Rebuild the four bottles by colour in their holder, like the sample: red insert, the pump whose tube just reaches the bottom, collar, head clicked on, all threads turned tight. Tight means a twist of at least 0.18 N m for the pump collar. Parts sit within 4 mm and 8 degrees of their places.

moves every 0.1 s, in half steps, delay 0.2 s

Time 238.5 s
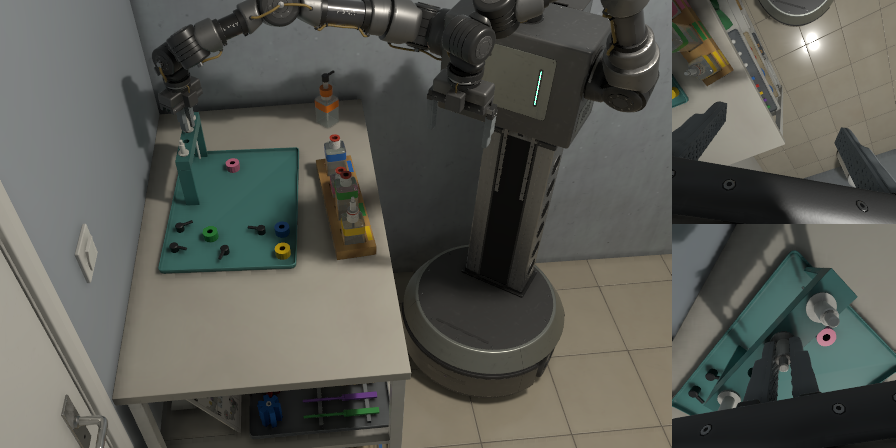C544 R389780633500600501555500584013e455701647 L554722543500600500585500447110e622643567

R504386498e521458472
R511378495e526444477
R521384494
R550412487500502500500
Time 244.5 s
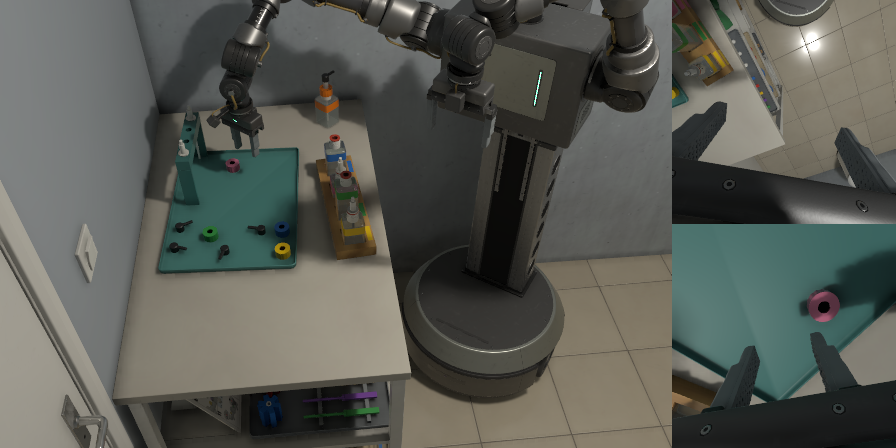C544 R421802634501600500413501549053e455699675 L554722543500600500585500447110e622643567

R471538509502482502500
R490526503502494502500
R498506500500498502500
hold
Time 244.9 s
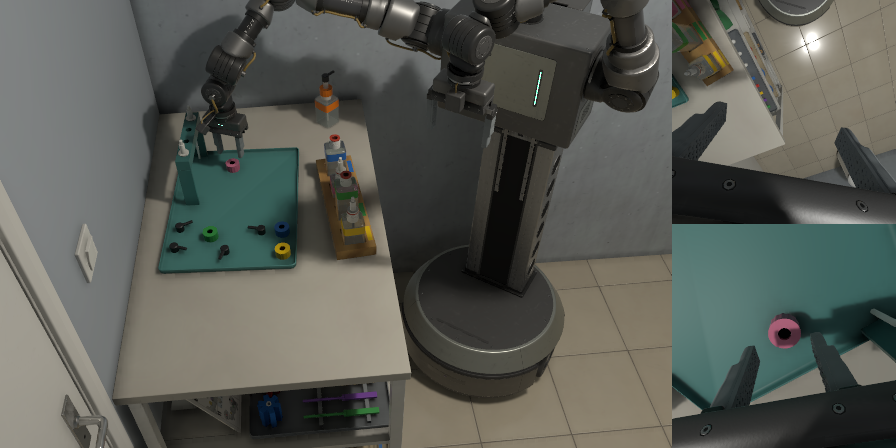C544 R413809637500600500405500532053e454702670 L553722543500600500585500447110e622643567

hold
R502522500
R500546498
R500552498
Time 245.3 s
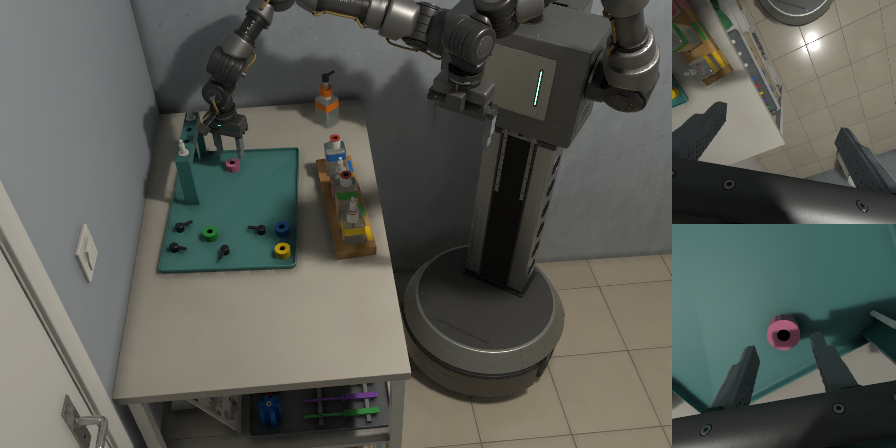C544 R413810637500600500405500532053e453703670 L554722543500600500585500447110e622643567

R500546498
R502526500
hold
R502498500
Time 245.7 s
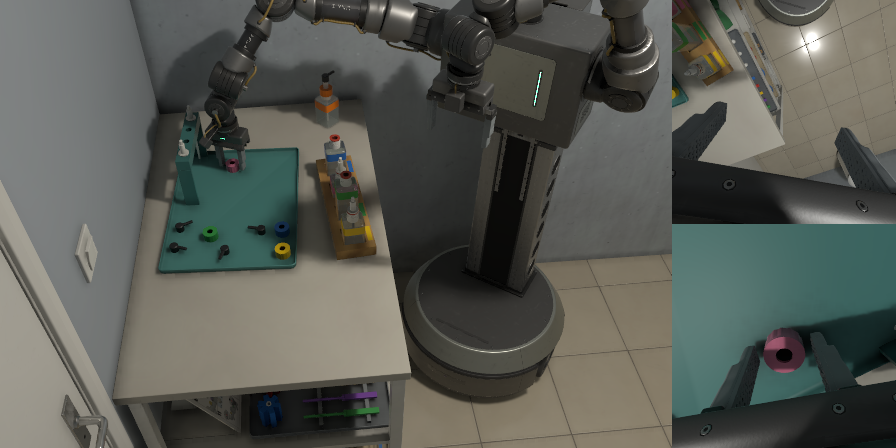C544 R413820637500600500405500532053e452709667 L553722543500600500585500447110e622643567

hold
R500500500500500500480
hold
hold
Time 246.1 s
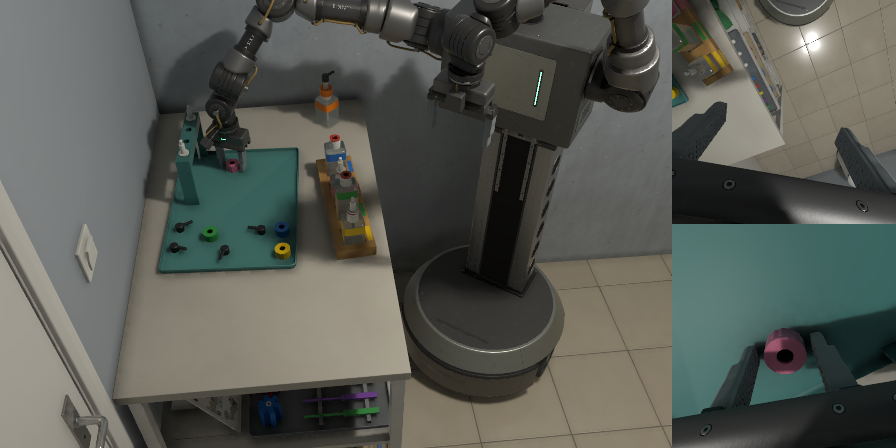C544 R413820637500600500405500532053e452709667 L554722543500600500585500447110e622643567

hold
hold
hold
R500496500
R504472498500496500500
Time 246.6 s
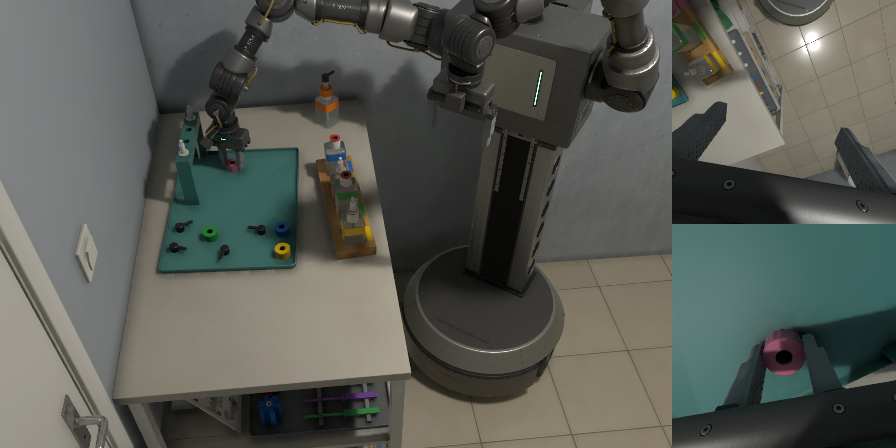C544 R413820637500600500405500532037e452709667 L554722543500600500585500447110e622643567

R515448495500490500500
R542444484500470500500
R569450471500446500500e515452516
R590454463500430498500e515452508
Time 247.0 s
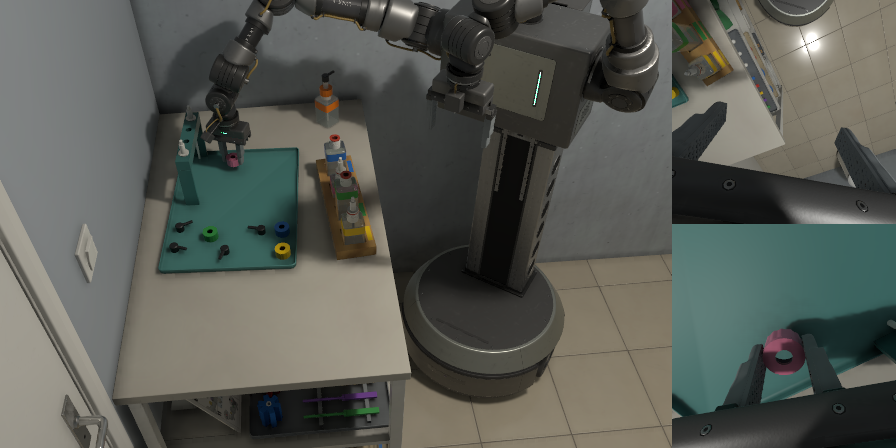C544 R417811635499600500402500521037e454702670 L553722543500600500585500447110e622643567

R603454458502422498500e518448500
R609454457502418500500e521444490
R609452457500416498500
R609452457500416498500
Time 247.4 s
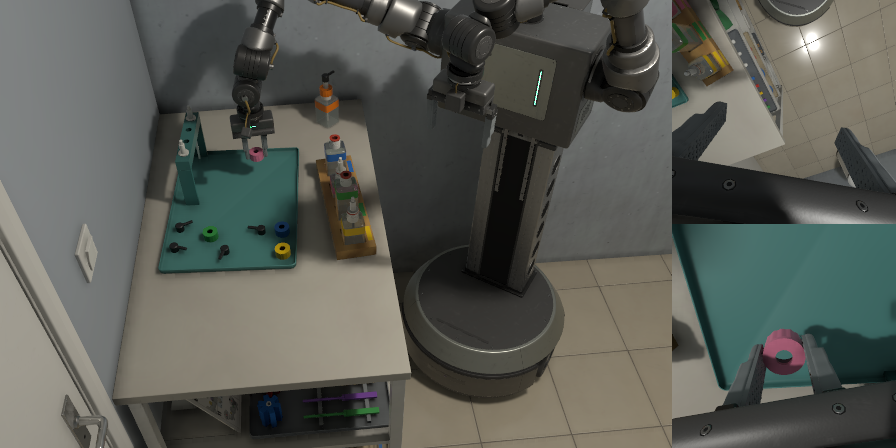C544 R438801627499600500406499465037e458691671 L553722543500600500585500447110e622643567

R609452455500416498500
R609454455500416498500
R609454457500416498500e524460458
R611454455500416498500e516474463
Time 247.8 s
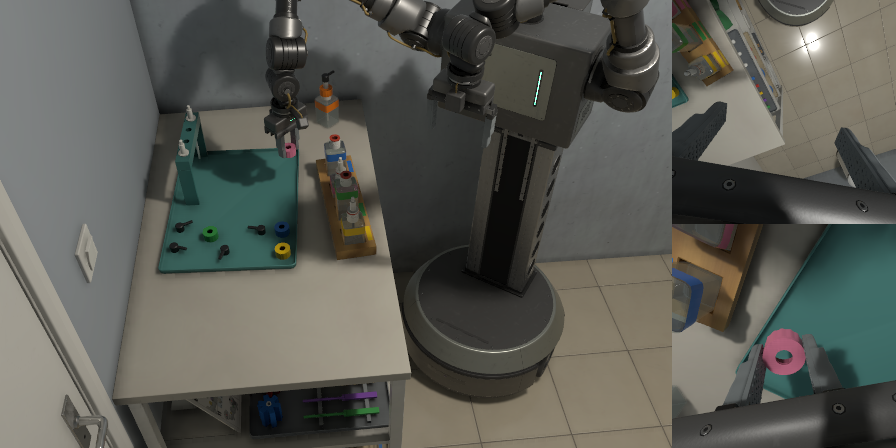C544 R462791618499600500446499416037e464678664 L554722543500600500585500447110e622643567

R607456456500418498500e512486461
R592464463502430498500e506494460
R573476471500444498500e502504464
R548504481500464498500e489522467
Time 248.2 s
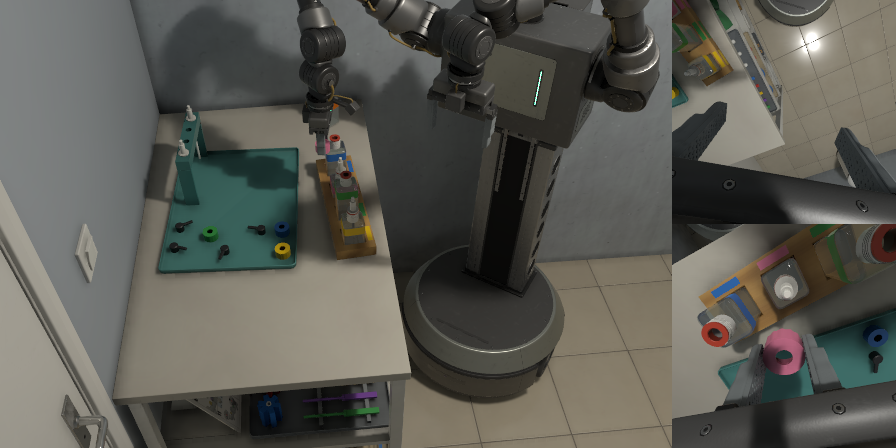C544 R484781609499600500502500400037e467674655 L554722543500600500585500447110e622643567

R523528490500482500500e483532470
R507526495e488522483
Re496506496
hold
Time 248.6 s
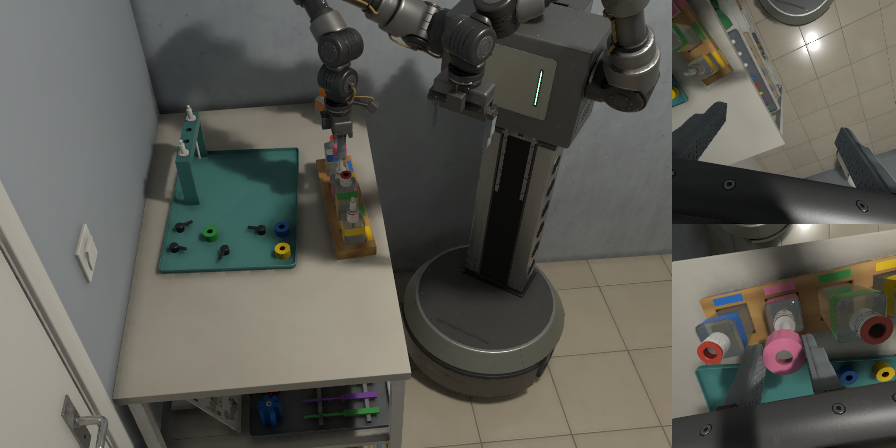C544 R491784606500600500520500402037e465677650 L554722543500600500585500447110e622643567

R502498500500500500500
R502502500
R502522500
R502542500
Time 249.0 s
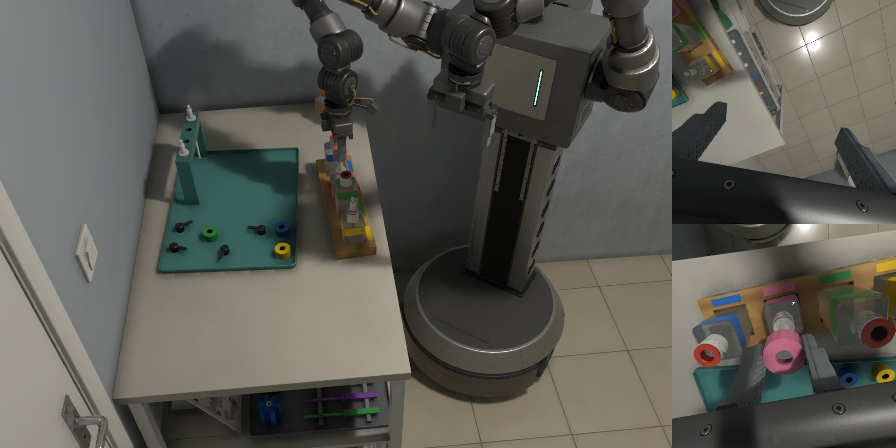C544 R491784606500600500520500402037e465678649 L554722543500600500585500447110e622643567

R500546500
R500542500
R502538500
R502532500500508500500
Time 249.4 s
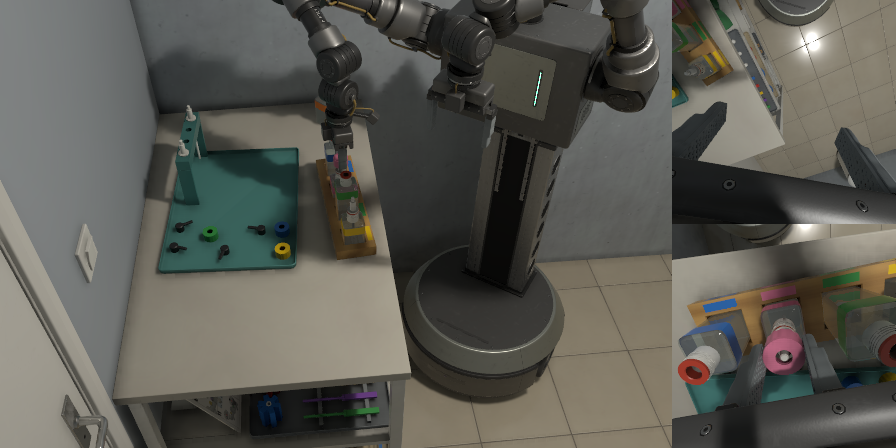C544 R491794606500600500520500402037e462684644 L553722543500600500585500447110e622643567

R500520500500548500500
R500508500498592500500
R500502500498612500500
R500500500500616500500
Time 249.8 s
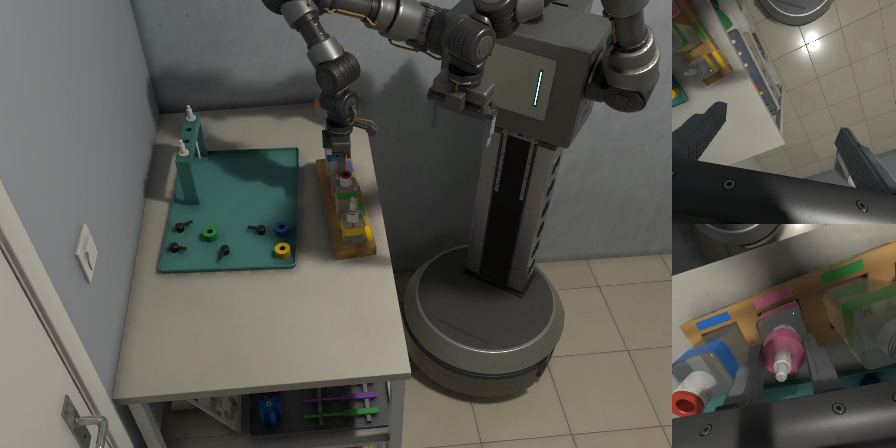C544 R491798606500600500495500400037e462687641 L554722543500600500585500447110e622643567

R500500500500618500500e500500498
R502500500500618500500
R502500502500616498500
R502500502500618498500
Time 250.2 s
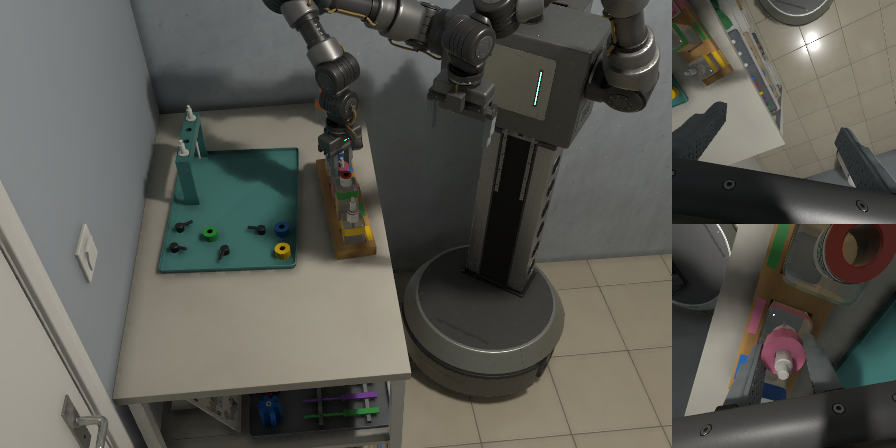C544 R491799606500600499414499449037e462687641 L554722543500600500585500447110e622643567

R502500500502616498500
R502500500502616498500e500498496
R502498500500618498500
R502500500500618498500
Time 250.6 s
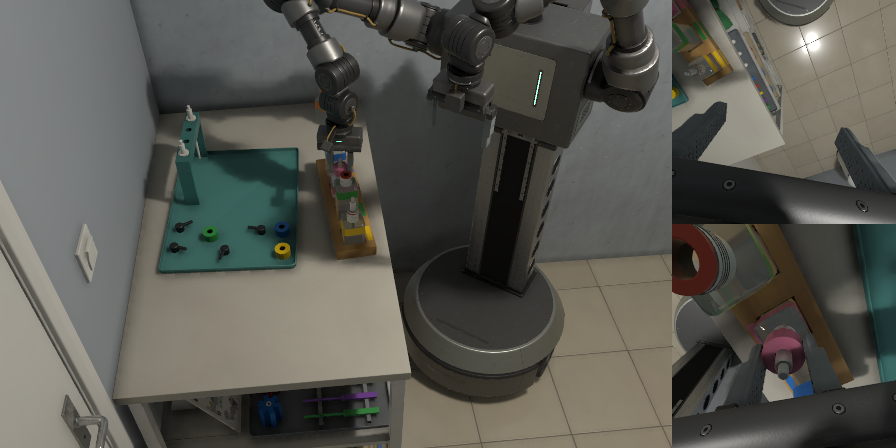C544 R491799606500600500403500522037e463686640 L553722543500600500585500447110e622643567

R502500500500618498500
R502498500500616498500
R502498500500616498500e500500504
R502500500500616500500
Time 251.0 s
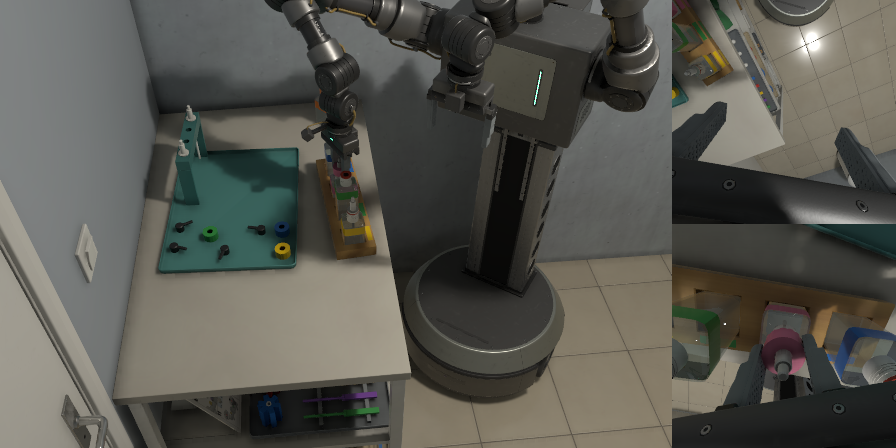C544 R491799606500600500456500590037e463685639 L553722543500600500585500447110e622643567

R502500500500616500500
R502500500500616498500
R502500500498616498500e495504508
R502500500500616498500e486520515
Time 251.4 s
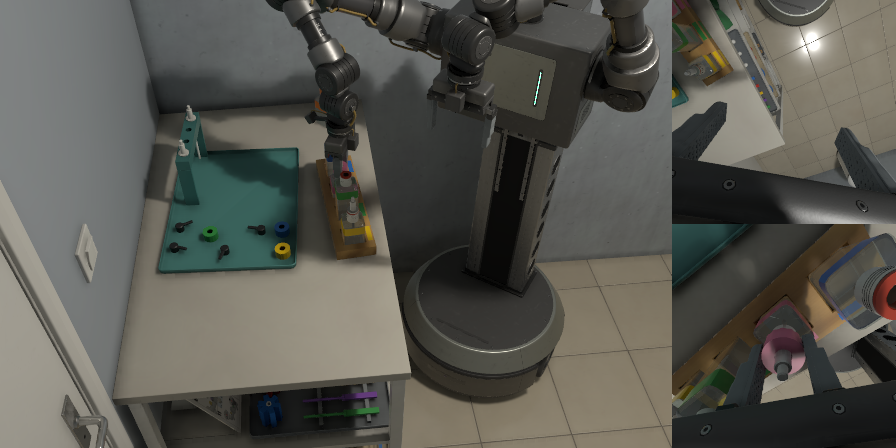C544 R491799606500600500550500586037e464684639 L554722543500600500585500447110e622643567

R502500500500616498500
R502500502500618498500e495506506
R504500502500618498500
R504500500500608498500
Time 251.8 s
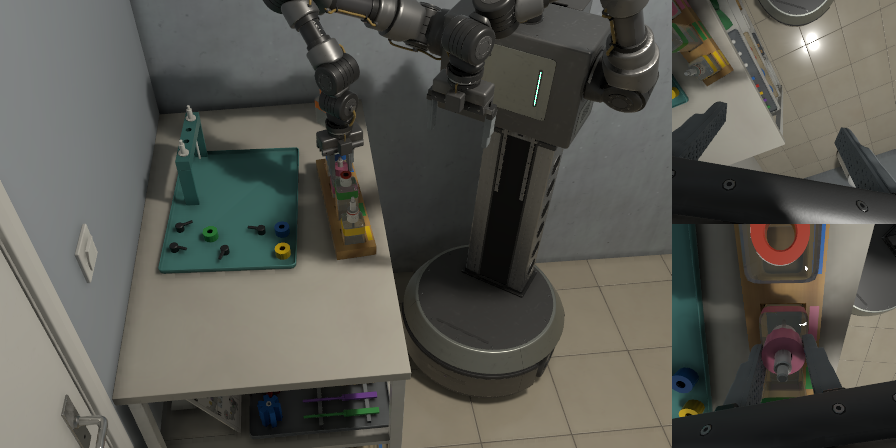C544 R491799606500600500599500516037e462686640 L553722543500600500585500447110e622643567

R504500500500566498500
hold
hold
R504500500500500498500
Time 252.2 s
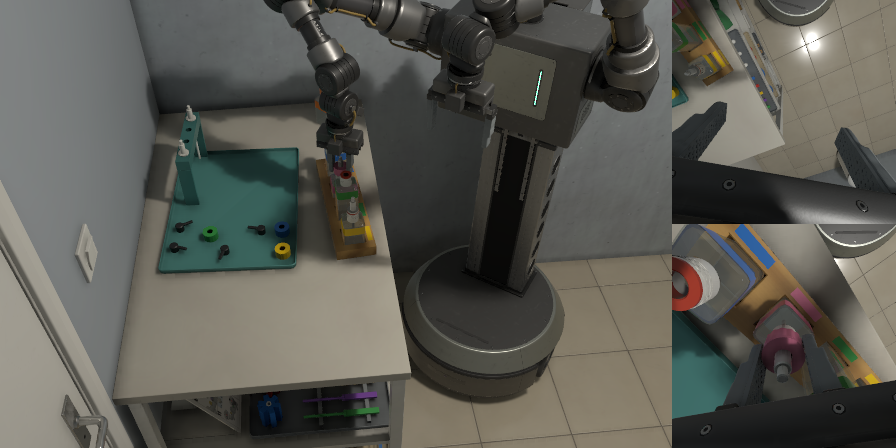C544 R491799606499600500594501465037e463686640 L554722543500600500585500447110e622643567

hold
hold
R504498500500498498512
hold
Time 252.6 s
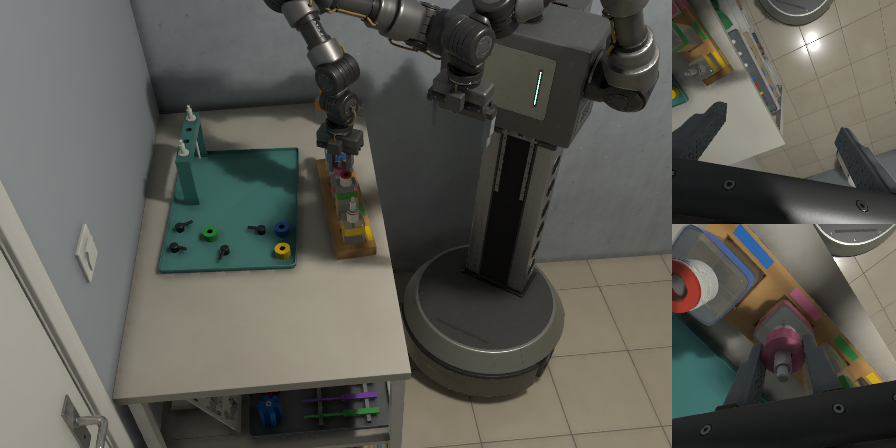C544 R491799606499600500594501465037e463686639 L554722543500600500585500447110e622643567

hold
R500500500
R500500500500492500500
R500498500500454500500
